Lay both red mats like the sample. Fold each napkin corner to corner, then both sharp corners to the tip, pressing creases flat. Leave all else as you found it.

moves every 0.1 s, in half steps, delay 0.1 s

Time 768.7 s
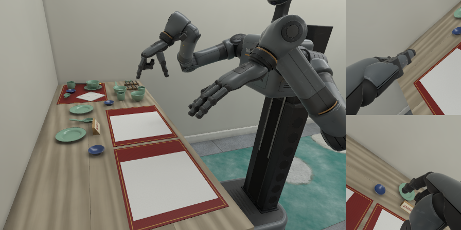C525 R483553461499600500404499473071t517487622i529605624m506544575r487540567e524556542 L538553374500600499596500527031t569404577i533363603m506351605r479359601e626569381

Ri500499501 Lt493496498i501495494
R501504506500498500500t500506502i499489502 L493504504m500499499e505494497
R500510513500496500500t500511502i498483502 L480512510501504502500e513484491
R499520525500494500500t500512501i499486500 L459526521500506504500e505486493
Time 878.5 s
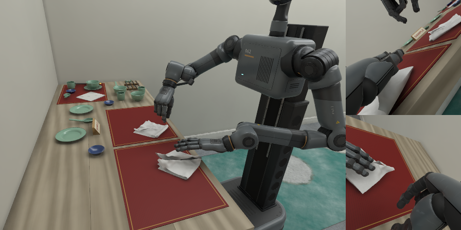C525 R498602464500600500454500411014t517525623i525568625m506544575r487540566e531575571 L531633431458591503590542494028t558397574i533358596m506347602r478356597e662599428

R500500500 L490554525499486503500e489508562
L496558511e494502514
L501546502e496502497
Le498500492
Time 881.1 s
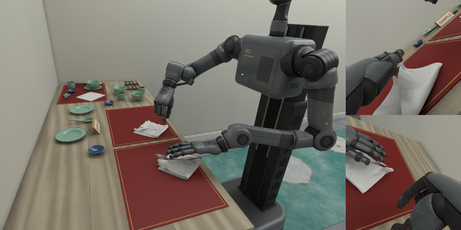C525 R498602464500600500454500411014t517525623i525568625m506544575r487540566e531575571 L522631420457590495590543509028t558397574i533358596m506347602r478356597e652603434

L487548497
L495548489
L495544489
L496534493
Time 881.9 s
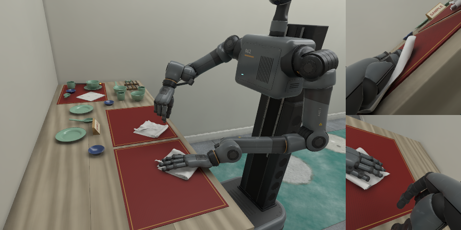C525 R498602464500600500454500411014t517525623i525568625m506544575r487540566e531575571 L517646419457590496590544507028t558397574i533358596m506347601r478356597e647605435

L505500444500492500500
L507500434500492500500
L508502431500492500500
L507502429500492500500
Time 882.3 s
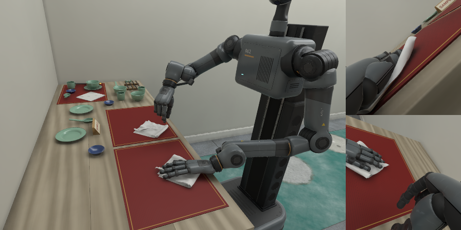C525 R498602464500600500454500411014t517525623i525568625m506544575r487540566e531575571 L518646408457590494589544512028t558397574i533358596m506347601r478356597e647604430

L508500431499492498500
L507500434499492498500
L507500438500492500500t499500500
L506500454
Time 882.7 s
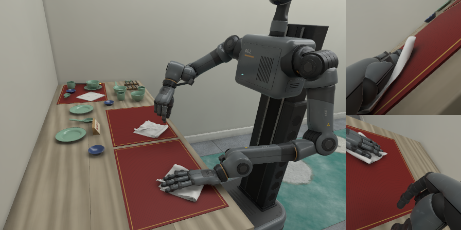C525 R498602464500600500454500411014t517525623i525568625m506544575r487540566e531575571 L520646393458590491589543517028t558397574i533357596m506347601r478356597e647602423

L503498471500496500500i500500501
L500486487
L500468496
L500446500t501500500
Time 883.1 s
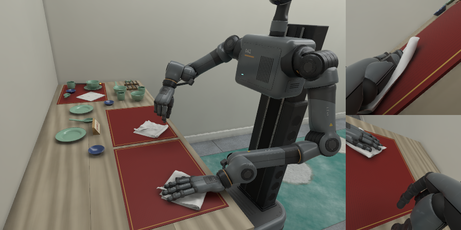C525 R498602464500600500454500411014t517525623i525568625m506544575r487540566e531575571 L521645386458590490588543520028t557397574i533357596m506347601r478356597e647601420

L501434502
L501442502
L500456500
L498478501
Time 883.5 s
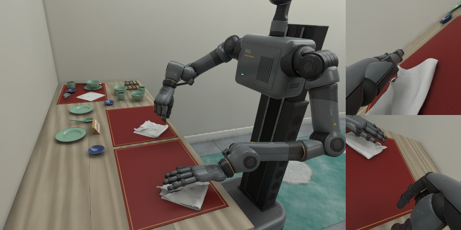C525 R498602464500600500454500411014t517525623i525568625m506544575r487540566e531575571 L521633386458590490588544520028t558397574i533357597m506347601r478356597e649599417

hold
L500500500
hold
L504500498
L515504495500496500500
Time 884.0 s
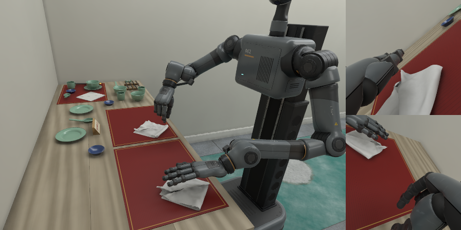C525 R498602464500600500454500411014t517525623i525568625m506544575r487540566e531575571 L521630386458590490588544520028t558397574i533357597m506347601r478356597e649599416

L535508489500490500500
L561518483500482500500
L579528478500478500500
L563550483500482500500
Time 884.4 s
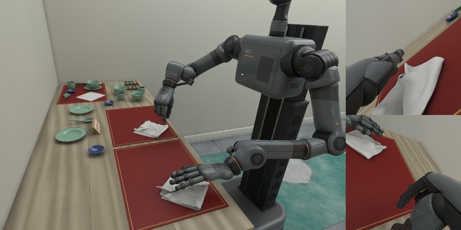C525 R498602464500600500454500411014t517525623i525568625m506544575r487540566e531575571 L528632384458590487586544526028t558397574i533357597m506347601r478356597e654600422

L531566491
L510560497499498498500
L502536499
L498502501
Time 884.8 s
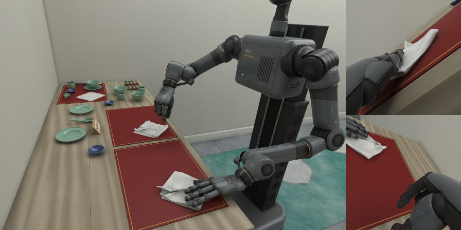C525 R498602464500600500454500411014t517525623i525568625m506544575r487540566e531575571 L538644381460590484584543533028t558397574i533357597m506347601r478356597e658601432

L498470501
L487442505500502500500
L468434512500504500500
L436456524500510500500
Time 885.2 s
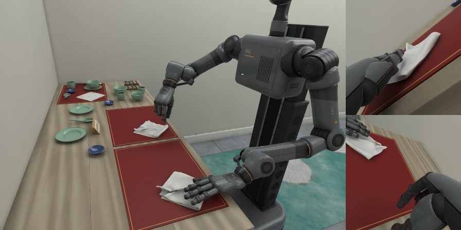C525 R498602464500600500454500411014t517525623i525568625m506544575r487540566e531575571 L537639382460590484584543532028t558397574i533357597m506347601r478356597e658601430

L411488532500516500500
L407512529500516500500
L421526522500514500500
L454542506
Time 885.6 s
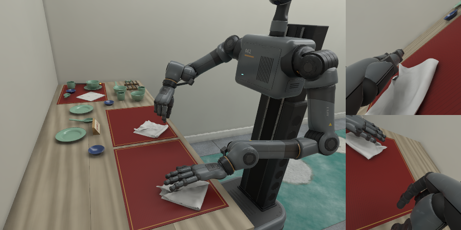C525 R498602464500600500454500411014t517525623i525568625m506544575r487540566e531575571 L520635387459590487587543524028t558397574i533357597m506347601r478356597e646602423

L484552490
L498548487
L502530490
L500500496
